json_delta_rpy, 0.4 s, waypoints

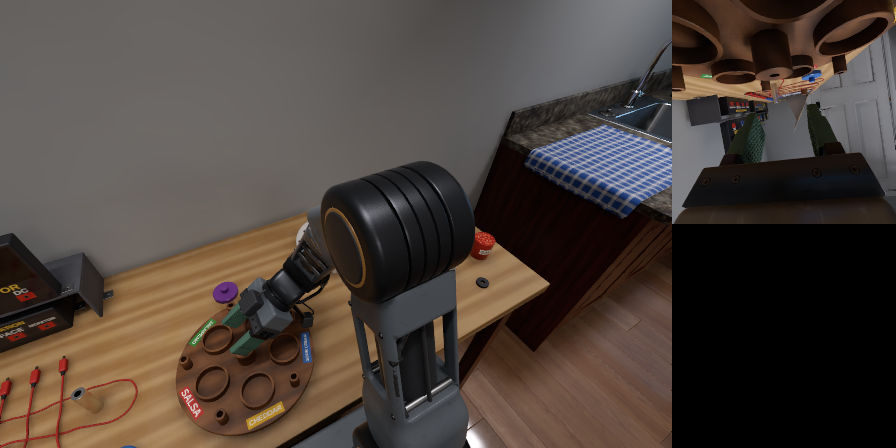R 369 155 115, -2 82 -57, -100 -2 1, 54. Base. Camera 14 128 660, 67 -34 -66, -46 -89 0

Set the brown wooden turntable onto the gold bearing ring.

{"arm": {"position": {"x": -0.2, "y": 4.6, "z": -35.7}}}
